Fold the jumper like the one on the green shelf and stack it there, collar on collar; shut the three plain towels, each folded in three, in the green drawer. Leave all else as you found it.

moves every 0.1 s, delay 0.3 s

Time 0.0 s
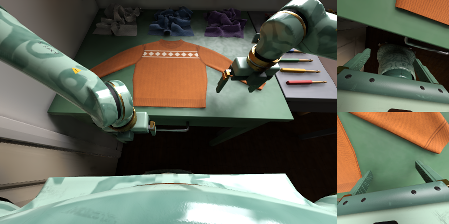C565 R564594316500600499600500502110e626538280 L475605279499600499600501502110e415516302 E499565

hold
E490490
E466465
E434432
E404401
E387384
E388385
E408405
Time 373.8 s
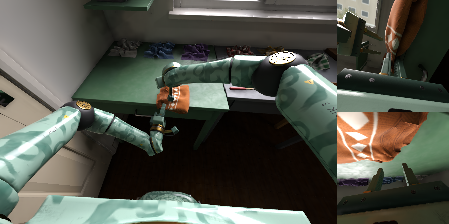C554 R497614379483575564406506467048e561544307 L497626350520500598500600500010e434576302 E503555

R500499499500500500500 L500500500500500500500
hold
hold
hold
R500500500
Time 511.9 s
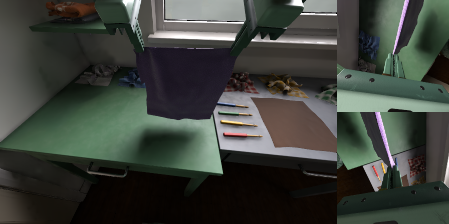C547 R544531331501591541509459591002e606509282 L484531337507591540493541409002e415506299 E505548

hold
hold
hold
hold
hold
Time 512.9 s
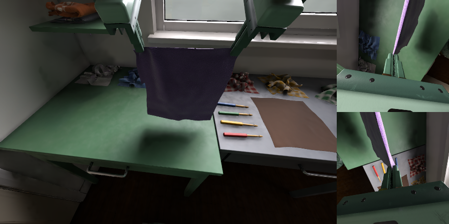C547 R544531331501591541509459591002e606509282 L484531337507591540493541409002e415506299 E505548

R501501510 L501501509
R501501512 L501502512
R501501512 L501502513
R501501512 L501501513e505508506
R501501513 L501501512e505509504
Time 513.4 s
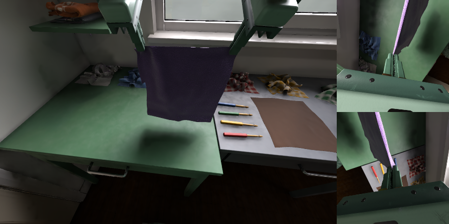C547 R545532335501591541509459591002e605509283 L484532340507591540493540409002e416507300 E505548

R501501513 L500501512
R501501510 L500500510
R500500506 L501500507
R500499503
hold
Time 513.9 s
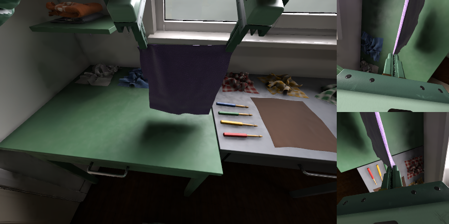C547 R545533342501591541509459591002e602512286 L485533347507591540493540409002e419511302 E505548

L500499499501500499500
hold
hold
hold
hold
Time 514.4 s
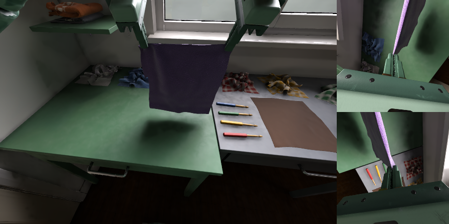C547 R545533343501591541509459591002e601513286 L485533348507591541494541409002e419512303 E505548

R500503497500500501500 L499503496
R500508494e504508501 L499508493499499501500
R499513490498500500500 L499513490497499501500
R499516487497500500500 L499515487497500501500
R499514484497500500500 L498514484497500500500
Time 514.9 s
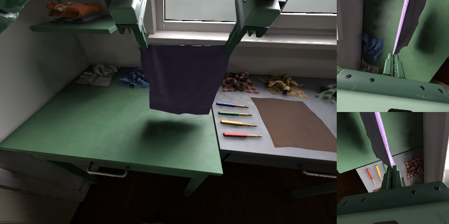C547 R545534343500591541509459591002e602513286 L485534347507591541494541409002e419512303 E505548

R498513481497500501500 L498513481497500500500
R498512480497500501500 L498512481497500501500
R499511480497500500500 L498511480497500501500
R498510479497500500500 L498510479497500500500
R498510479497500500500 L498510479497500500500
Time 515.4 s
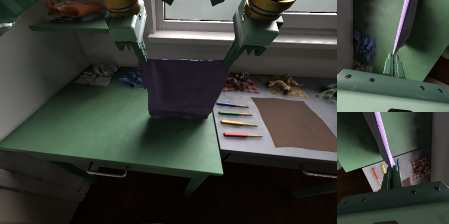C547 R545542333499593536510464593002e607516284 L484542338506593535494536407002e415513302 E505548

R498511480496500500500 L498511480496500501500
R498512481496500500500 L498512481496500501500
R499513481496499500500 L498513481495500500500
R499513481495500501500 L498514481495500500500
R498515482495500501500 L499515482495500501500
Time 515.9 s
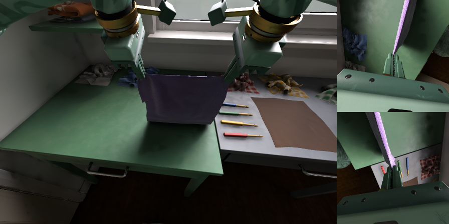C547 R544548323499595531510470595002e609516282 L483548328505595530493530405002e411513300 E505548

R498516482495500500500 L499515482495501501500
R499515483495500500500 L498515482495501500500
R499515483495500500500 L498516483495500500500
R498516483495499501500e503510501 L498516483495500501500e499511502
R498516483495499501500e502511501 L499515483495500501500e498509502
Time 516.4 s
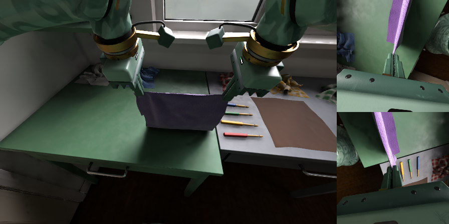C547 R543556314498597523510477597002e611518281 L483555319505597522493523403002e410515300 E505548

R499515483495500500500 L499515484495500500500
R499516483495500500500 L498516483495500500500
R498516484495500500500 L498516484495500501500
R498516484495500501500 L499516484495500501500
R499516484495500501500 L499517483495500500500
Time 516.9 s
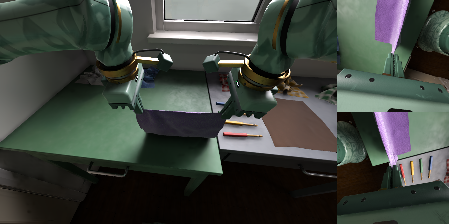C547 R542565305498599515509485599002e613522281 L482565310504599514493514401002e408520301 E505548

R499516484495500500500 L498516484495501500500
R499513487496500500500 L499513488496501500500
R499509491497499500500 L499509492497500500500
R500504495 L500504495
R499501497499500500500
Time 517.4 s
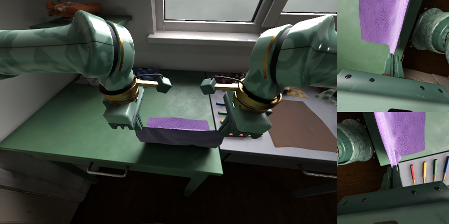C547 R541574297497600506509494599002e614527281 L481574302504600505492505400002e407524302 E505548

R500500499
hold
hold
hold
hold
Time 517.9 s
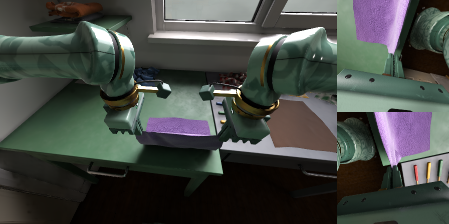C547 R541576295497600504509496600002e614528281 L481576300504600503492503400002e407526302 E505548

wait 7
R500500504 L500501503499500501500
R500501508499500500500 L500502508
R501503514498500501500 L501503513498500500500
R501505517497500501500 L501505516498500500500
R502506518497500500500 L502506517497500500500
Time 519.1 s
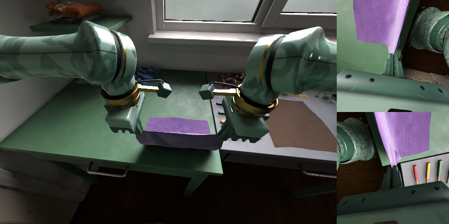C547 R541576297497600504509496600002e614528282 L481576302503600502492502400002e407526302 E505548

R502507517497499500500 L502507516496501500500
R502509516496499500500 L502509516496501500500
R501511516495500501500 L501511516496500501500
R501511516495500501500 L501511516495500501500
R502511515495500500500 L502510515494500500500
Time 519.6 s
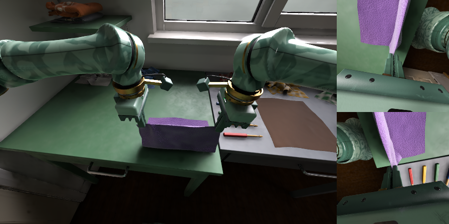C547 R542579306496600497508503600002e613532283 L482579310503600496491496400002e409530303 E505548

R502510514494500500500e492512506 L502510515494500500500e508513504
R501511514494500501500e491512507 L501511515494500500500
R501511515494500501500 L501511514494500500500
R501511515494500500500 L501511514494500501500
R501511514494500500500 L501512514494501501500
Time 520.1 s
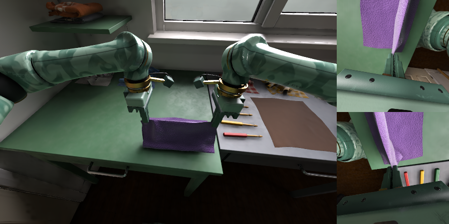C547 R543585314495599486508514599002e609538286 L483586319502599485491485401002e413536305 E505548

R501512514494500501500 L502512514494501501500
R501513513494500501500 L502512514494500500500
R502512513494500501500 L501512513494500500500
R501512513493499500500 L501513512493500501500
R501513512493499500500 L501513512493500501500
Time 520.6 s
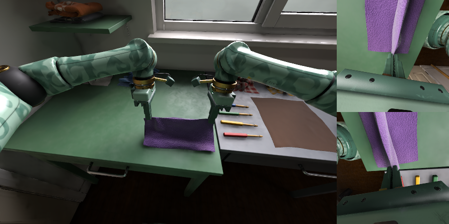C547 R543592322494596474507526596003e604542290 L483592327500596473491473404002e419540307 E505548

R501514512493500501500 L501513512492500501500
R501513512492500501500 L501513512492500500500
R501513511492500501500 L502513512493500500500
R501513511493500500500 L501514511493501501500
R501511509494500500500 L501511508494501501500
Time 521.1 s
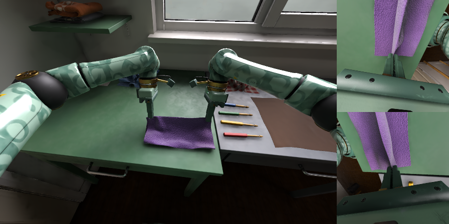C547 R544600330493591459506541591002e593546295 L484600335500591458491458410002e430545310 E505548

R500508506496500500500 L501508506496500501500
R500504503
hold
hold
hold
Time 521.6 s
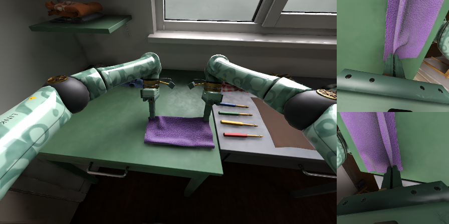C548 R544605334492587451506550586002e583549298 L484605339498586450491450414002e440548310 E505548

R500499500500500500510 L500500501501500499510
R500499501501499500512 L500499502502500499512
R500499501502499500500 L500499501
R500499501502500500508 L501499501502500500520
R501499501502500500500 L501499502502500500500
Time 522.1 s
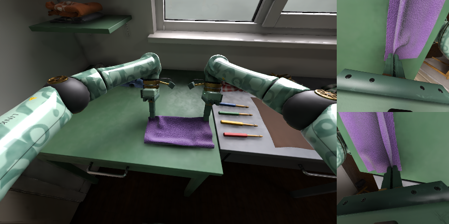C547 R545605335492587451506549587014e583549298 L484605339499587451491451413002e440549311 E505548

R500499501502500500500 L500498502502500499500
R500499501
L500500500501499500500
hold
L500499499
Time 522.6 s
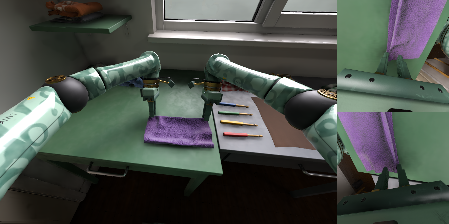C547 R545605336493589454505546588022e584549298 L484605341500589454490454412022e439548311 E505548

hold
R500499500501500499500 L500499500
R500499503504500499500 L500500503503500500500
R501499508507500499500 L501499507507500499503
R501498512511501499500 L501498512511500499500
R501497514514501499505 L501496515514500499500
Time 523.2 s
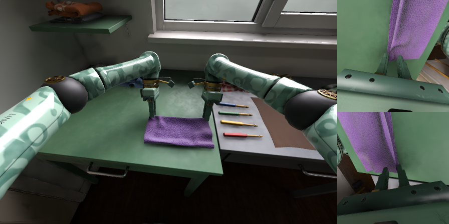C548 R545605336494590456506544590022e584549298 L484605341500590456491456411022e438548310 E505548

R501493514515501498500 L501492514514500499500
R501488511513500498504 L501488511513500499506
R501481509513500498500 L500482510513499500500
R501478507512500498500 L500478508512499500500
R501479505510501499500 L501478506510500500500
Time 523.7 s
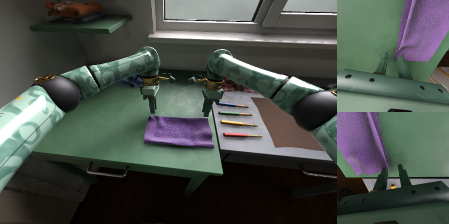C548 R545603343496597476508524597032e588548296 L485603348501597475490475404031e434548310 E505548

R500483503507500499500 L500483504507500500500
R500490501 L500490501504500500500
R499496500501500500500 L500497499501500500503
hold
R500500499
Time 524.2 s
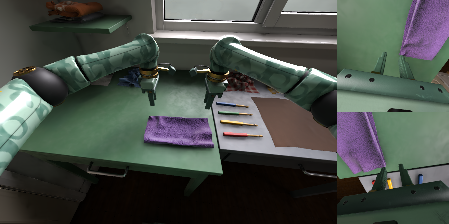C547 R546593346498600493508507599031e594544295 L485593351501600493491493401031e429542310 E505548

hold
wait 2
B501504500
B502514500
B504529500
B507543500
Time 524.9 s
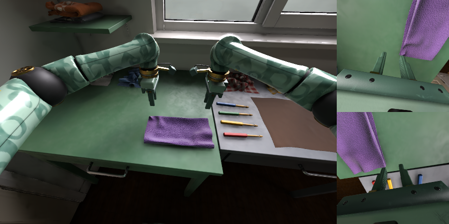C547 R545593346498600494508506599031e594543295 L485593351501600493491493401034e429542310 E505548

B509552500
B509556500
B508555499
B508549499
B506539500
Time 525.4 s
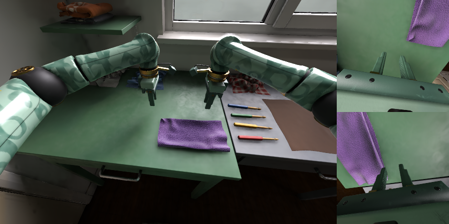C547 R545593346498600494508506599031e594543295 L485593351501600493491493401034e429542310 E505548

B504526500
hold
hold
hold
hold
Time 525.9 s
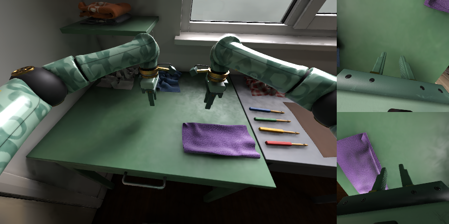C548 R546593346498600494508507599031e595543295 L486593351501600493491493401034e429542310 E505548

hold
hold
hold
L500499499
L500499497 B502501500
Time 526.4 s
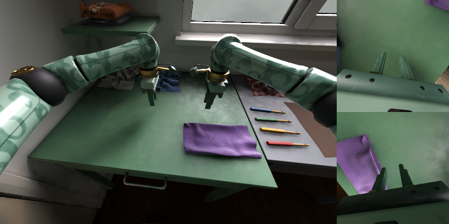C548 R546593346498600494508507599031e594543295 L485593351501600493491493401034e429542310 E505548

L501499496 B503502500
L501500495 B505502500
L502500493 B506502500
L503499492 B508503500
L503499490 B509504500
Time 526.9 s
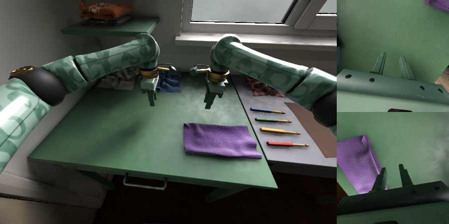C547 R545593346498600494508506599031e594543295 L485593350501600493491493401034e428542310 E505548

L503499489 B510504500
L504499487 B512505500
L504499486 B513505500
L503500486 B513505501
L504500485 B514506501
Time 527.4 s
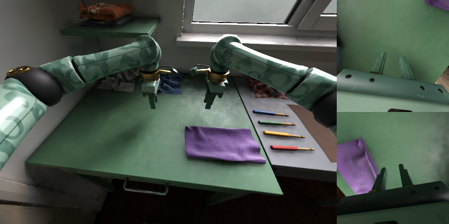C547 R546593346498600494508507599031e594543295 L487593346501600493491493401034e427542310 E505548

L505500485 B515506500
L505500484 B515506500
L505499484 B515506500
L505498483 B515506500
L505499484 B516506500
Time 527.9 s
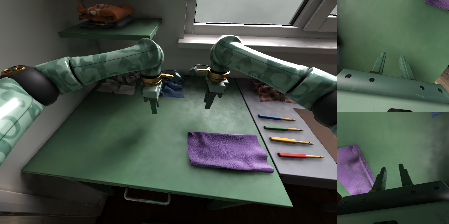C547 R546593346498600494508506599031e594543295 L489593338501600493491493401034e425541309 E505548

L505500484 B515506500
L505500485 B514506500
L504499485 B514506500
L504499486 B514505500
L504500487 B512505500
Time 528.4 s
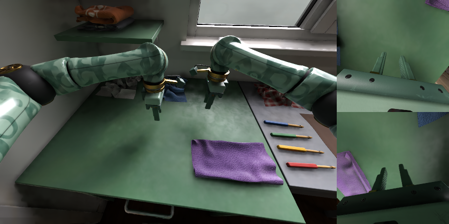C548 R545593346498600493508507599031e594543295 L492593329501600493491493401034e424540309 E505548

L504499488 B511505501
L503498489 B510504500
L502500491 B509503500
L503500492 B507503500
L501499493 B506502500
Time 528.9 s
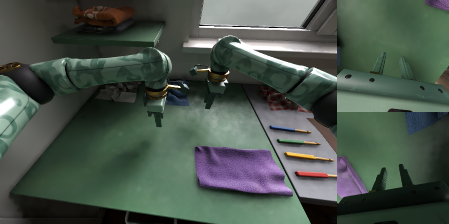C547 R545593346498600494508507599031e594543295 L494593323501600493491493401034e424539309 E505548

L501499494 B504502500
B503501500
hold
L500499499
hold
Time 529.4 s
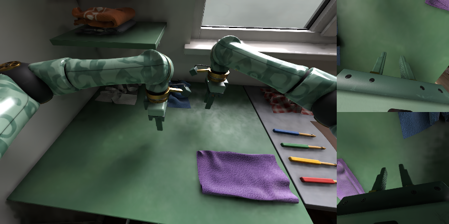C548 R545593346498600494508507599031e594543295 L495593319501600493491493401034e424539309 E505548

hold
hold
R495500505501500500504
R489500511501500500508
R482501516502500499500
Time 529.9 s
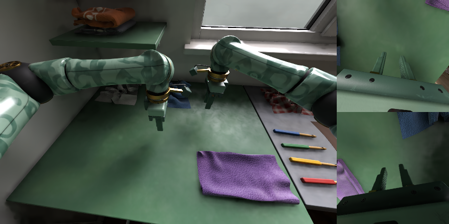C547 R545593346498600494508506599031e594543295 L495593319501600493491493401034e424539309 E505548

R477502520503500499504
R475504521504500499500
R475506520504500499503
R476509518
R477511516502500499500
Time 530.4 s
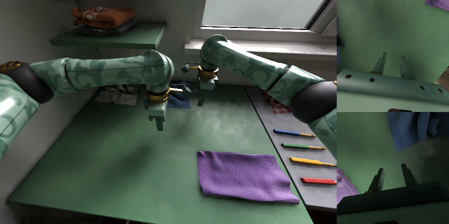C547 R537594354499600496508504600043e584543298 L495593319501600493491493401034e424539309 E505548

R481512512
R486510508
R493506504
hold
R500499500
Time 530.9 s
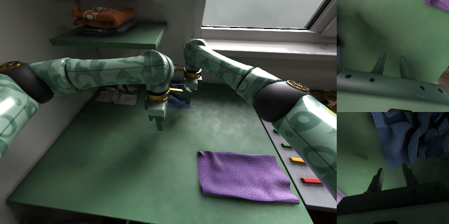C547 R526600362500600499508501600046e565545301 L496593319501600493491493401034e424539309 E505548

hold
R500499500
R502501502
R504503503
R506506504501501500500
R506508505
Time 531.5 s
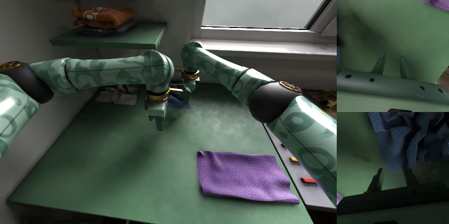C547 R525601363500600500508500600046e562546301 L496593319501600493491493401034e424539309 E505548

R504510504
R501511501
R500510499
R500507500
R500503500
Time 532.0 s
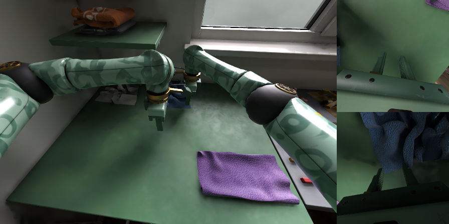C547 R527605366500600501509499600046e560547301 L495593319501600493491493401034e424539309 E505548

hold
hold
R500500499
R500501499
R500502500
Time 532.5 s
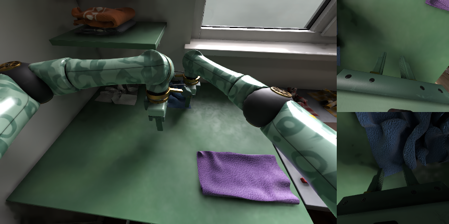C547 R527608366500600501509499600046e560549300 L495593319501600493491493401034e424539309 E505548

R500502500
R500502499
R500502499
R500502500
R500502500
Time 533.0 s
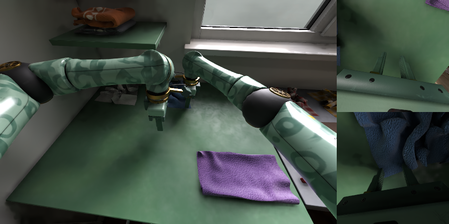C547 R527609366500600501509499600046e559550300 L495593319501600493491493401034e424539309 E505548

R500502499
hold
hold
hold
hold
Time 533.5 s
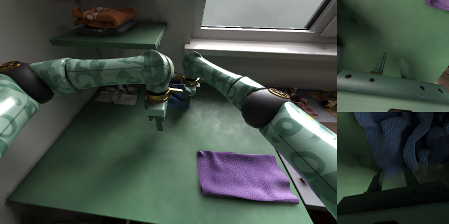C547 R527610366500600501509499600046e559550300 L495593319501600493491493401034e424539309 E505548

hold
R500503499499500500500
hold
R500502499
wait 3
R500502500500500500497
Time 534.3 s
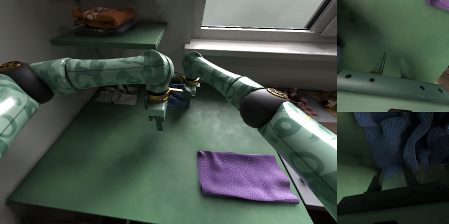C547 R527610366500600500509500600046e558550300 L496593319501600493491493401034e424539309 E505548

hold
hold
hold
R500503500500500500497
hold
R500502500
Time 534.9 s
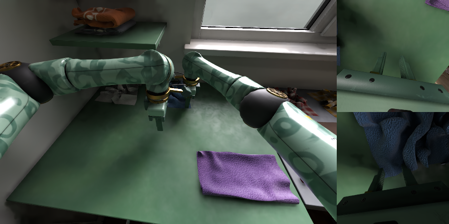C547 R527610366500600500509500600044e558550300 L495593319501600493491493401034e424539309 E505548

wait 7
R500503500
hold
R500502500
hold
hold
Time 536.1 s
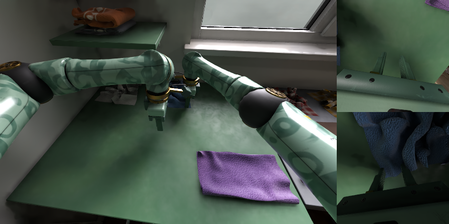C547 R527610366500600500509500600041e557550300 L495593319501600493491493401034e424539309 E505548

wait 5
R500503499
hold
R500502500
hold
hold
hold
hold
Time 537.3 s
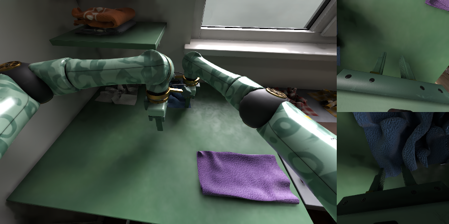C547 R527610366500600500509500600041e557550300 L495593319501600493491493401034e424539309 E505548

hold
R500503499
hold
hold
R500502500
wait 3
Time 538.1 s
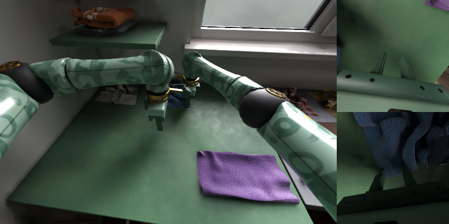C547 R527610366500600500509500600041e557550300 L495593319501600493491493401034e424539309 E505548

hold
hold
R500503499
hold
hold
R500502499
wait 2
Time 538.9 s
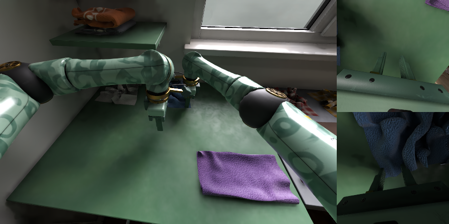C547 R527610366500600500509500600041e557550300 L495593319501600493491493401034e424539309 E505548

hold
hold
R500503500
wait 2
R500502499
hold
R500502500500500500497
hold
